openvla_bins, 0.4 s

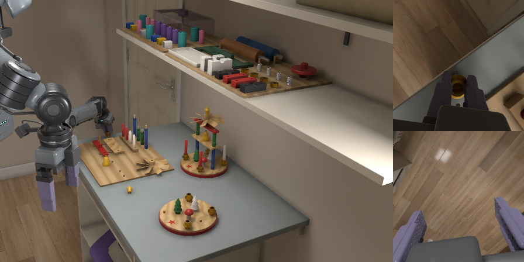R -297 135 994, -4 91 41, -23 39 -89, 94. L -473 -2 2431, 9 65 75, 96 15 -24, 20. Base. Camera 1043, 4 -91 -41

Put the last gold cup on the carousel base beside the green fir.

128 128 128 128 128 128 255 134 108 107 128 130 129 44 128 128 128
